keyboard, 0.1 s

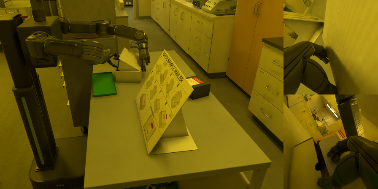R -167 528 1369, 57 74 36, 26 -57 78, 44, tips 12 11 105, 19 68 105, 6 67 105, -8 33 55, -18 33 50. L 2 567 1361, 14 99 -7, 2 7 100, 64, tips 12 -1 104, 20 -77 105, 5 -77 105, -8 -33 55, -18 -33 50. Base. Camera 621, -1 49 87, 100 2 0

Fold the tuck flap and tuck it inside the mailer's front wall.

R> r1 w1 x1
